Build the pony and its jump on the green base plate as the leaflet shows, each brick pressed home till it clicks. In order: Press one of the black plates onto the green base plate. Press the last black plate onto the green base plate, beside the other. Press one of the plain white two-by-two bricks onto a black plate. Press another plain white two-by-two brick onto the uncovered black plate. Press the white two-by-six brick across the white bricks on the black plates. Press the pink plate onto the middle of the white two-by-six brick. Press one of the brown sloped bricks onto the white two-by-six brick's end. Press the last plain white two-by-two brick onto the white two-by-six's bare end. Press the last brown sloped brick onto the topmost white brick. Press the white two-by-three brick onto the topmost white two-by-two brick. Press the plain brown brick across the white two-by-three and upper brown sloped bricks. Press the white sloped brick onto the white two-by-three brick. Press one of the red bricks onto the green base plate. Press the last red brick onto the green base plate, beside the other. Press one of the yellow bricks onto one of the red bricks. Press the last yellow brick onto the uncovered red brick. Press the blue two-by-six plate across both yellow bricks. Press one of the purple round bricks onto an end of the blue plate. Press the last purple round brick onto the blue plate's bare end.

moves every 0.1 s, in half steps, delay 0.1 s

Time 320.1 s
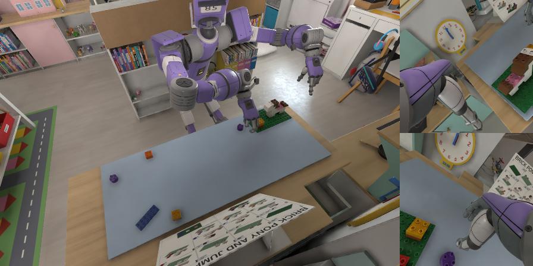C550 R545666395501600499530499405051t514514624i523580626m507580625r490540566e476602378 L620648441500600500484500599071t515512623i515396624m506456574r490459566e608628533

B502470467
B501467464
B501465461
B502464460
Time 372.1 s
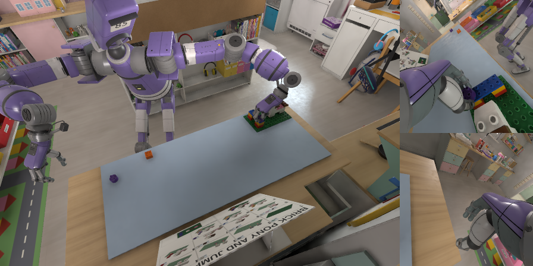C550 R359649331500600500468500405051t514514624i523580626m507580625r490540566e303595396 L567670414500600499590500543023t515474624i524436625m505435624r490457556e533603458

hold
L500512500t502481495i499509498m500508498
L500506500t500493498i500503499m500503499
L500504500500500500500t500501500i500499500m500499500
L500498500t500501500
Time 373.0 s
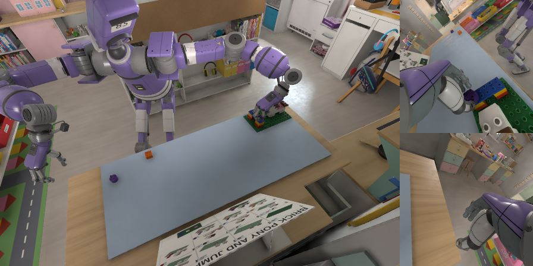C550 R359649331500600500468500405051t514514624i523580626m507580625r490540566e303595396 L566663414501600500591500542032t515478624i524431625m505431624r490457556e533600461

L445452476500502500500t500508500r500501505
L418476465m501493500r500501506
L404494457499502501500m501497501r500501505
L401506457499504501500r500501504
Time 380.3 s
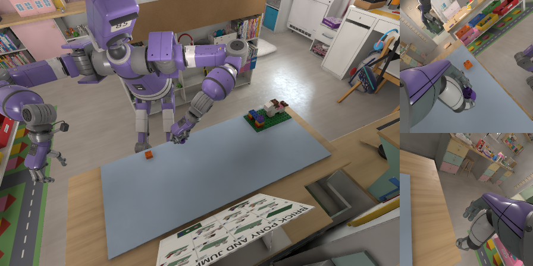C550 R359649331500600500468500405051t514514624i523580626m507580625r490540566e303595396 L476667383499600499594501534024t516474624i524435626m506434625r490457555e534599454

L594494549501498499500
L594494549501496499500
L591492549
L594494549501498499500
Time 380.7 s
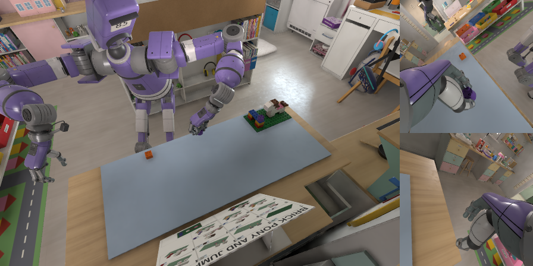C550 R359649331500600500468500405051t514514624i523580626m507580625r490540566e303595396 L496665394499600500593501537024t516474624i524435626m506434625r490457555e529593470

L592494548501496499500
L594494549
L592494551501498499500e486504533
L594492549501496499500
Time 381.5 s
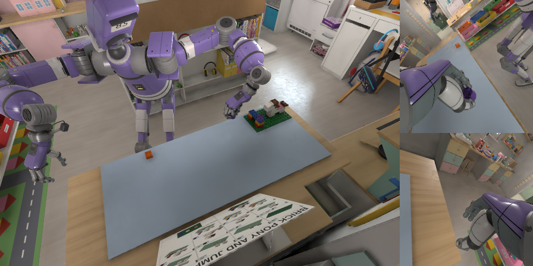C550 R359649331500600500468500405051t514514624i523580626m507580625r490540566e303595396 L537662416500600499591501541024t516474624i524435626m506434625r490457555e525593482

L591496546t502474491
L584500542501498499500
L568512533
L550524525
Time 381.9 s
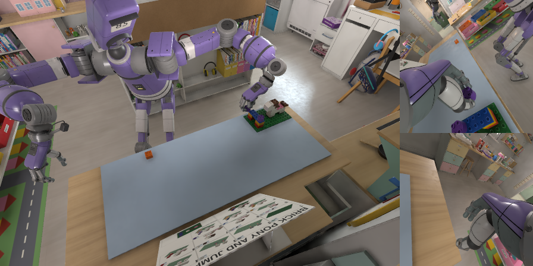C550 R359649331500600500468500405051t514514624i523580626m507580625r490540566e303595396 L555661426499600499590501543024t516473624i524435626m506434625r490457555e527596478

L527530512
L510530504
L501518501501498499500
L500506500
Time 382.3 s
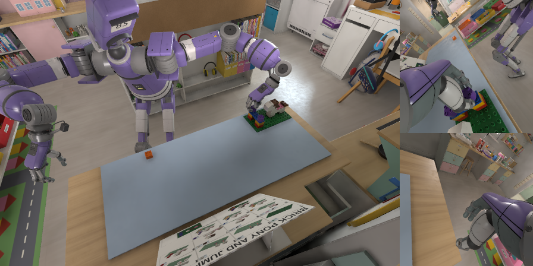C550 R359649331500600500468500405051t514514624i523580626m507580625r490540566e303595396 L560667429500600500590501543024t516473624i524435626m506434625r490457555e528598476

hold
hold
L500502500500502500500
L503506500500504500500
L501506499
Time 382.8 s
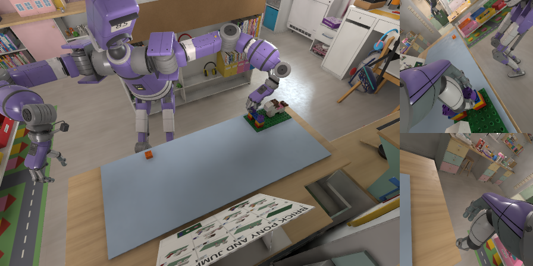C550 R359649331500600500468500405051t514514624i523580626m507580625r490540566e303595396 L560668429500600500590500543024t516473624i524435626m506434625r490457555e528599475

L499504499
L497502500
L497502500
L499502501
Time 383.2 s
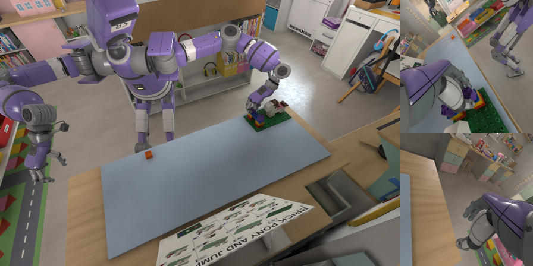C550 R359649331500600500468500405051t514514624i523580626m507580625r490540566e303595396 L560668428500600500591500542024t516474624i524435626m506434625r490457555e528599475

L500500503
L503500503
L506500500
L504500496
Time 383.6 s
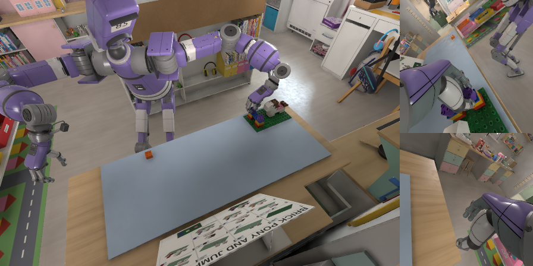C550 R359649331500600500468500405051t514514624i523580626m507580625r490540566e303595396 L561668429500600500591500542024t516474624i524435626m506434625r490457555e528599475

L500502494
L497502497
L496504502
L499512501
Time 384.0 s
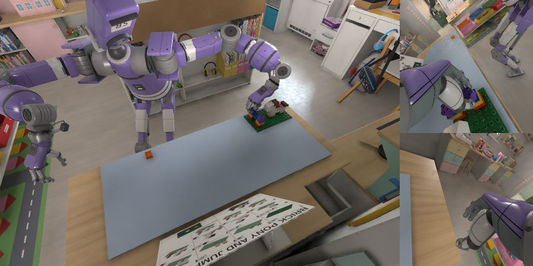C550 R359649331500600500468500405051t514514624i523580626m507580625r490540566e303595396 L561669428500600500591500542024t516474624i524436625m506435625r490457555e528599475

L500520500
L500522500
L500518500t501473491m500510496
L500518500t502473491i498513496m500511496
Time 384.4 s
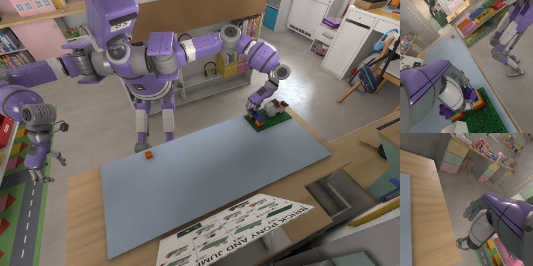C550 R359649331500600500468500405051t514514624i523580626m507580625r490540566e303595396 L561670428500600499591500543023t515475624i524437625m506436624r490457555e529599474

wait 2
L500512500t501486496i499506498m500506498
L500506500t500500501i499500500m500501500
L500502500t500501500i500499500m500499500
L500498500t500501500i500498500m500498500
L500484500t500501499i500498500m500498500
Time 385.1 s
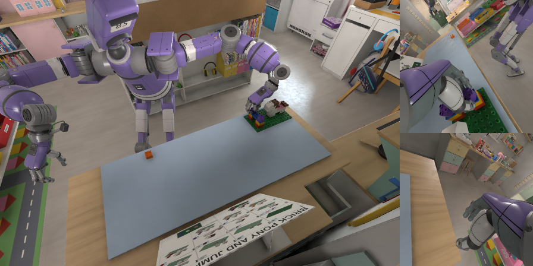C550 R359649331500600500468500405051t514514624i523580626m507580625r490540566e303595396 L560670428500600500591500542027t515478625i524435625m507435624r490457555e529599475

L497468497t500502500i500497500m500497500
L484452493500494500500t500507500i500490500m500492500r500502504
L468442487500488500500t500509500i500487500m500488500r500503506
L448436479500484500500t500507500i500489500m500490501r500502508
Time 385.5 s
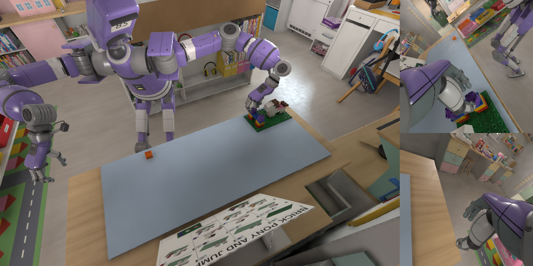C550 R360649331500600500468500405051t514514624i523580626m507580625r490540566e303595396 L558662427500600500589500545039t515482624i524428625m507428624r490458558e526595479

L435434472501480501500m500494501
L430434470500480503500t500501500r500500504
L431440471499480501500
L440452474499484501500
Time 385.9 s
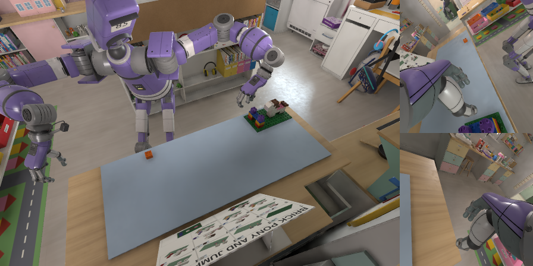C550 R359649331500600500468500405051t514514624i523580626m507580625r490540566e303595396 L544648421500600501582499557052t515487624i524420625m507420625r490460565e520588488

L448464476499488501500r500500501
L465490484
L481512491499496501500
L493514496
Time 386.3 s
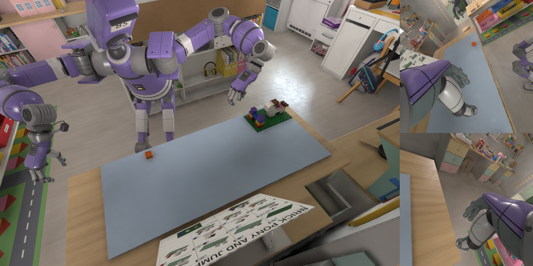C550 R359649331500600500468500405051t514514624i523580626m507580625r490540566e303595396 L535642417500600500578499563052t515487624i524420625m507420625r490460566e517586490

hold
hold
hold
hold
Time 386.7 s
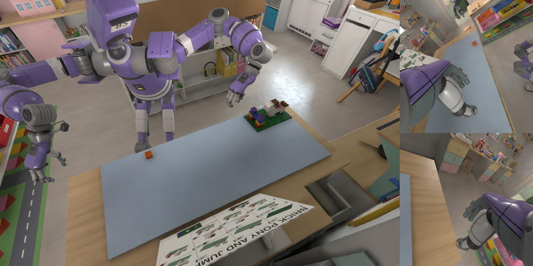C550 R359649331500600500468500405051t514514624i523580626m507580625r490540566e303595396 L534644417500600500577500564052t515487624i524420625m507420625r490460566e517586491

hold
hold
hold
hold
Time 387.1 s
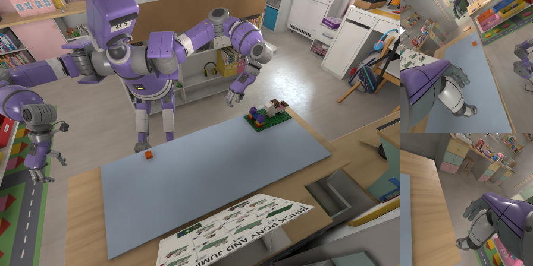C550 R359649331500600500468500405051t514514624i523580626m507580625r490540566e303595396 L534644417500600500577500564052t515487624i524420625m507420625r490460566e517586491

hold
hold
hold
hold
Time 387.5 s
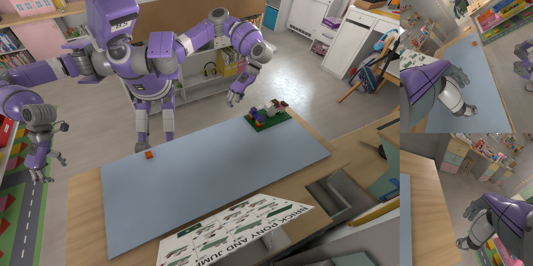C550 R359649331500600500468500405051t514514624i523580626m507580625r490540566e303595396 L534644417500600500577500564052t515487624i524420625m507420625r490460566e517586491

done
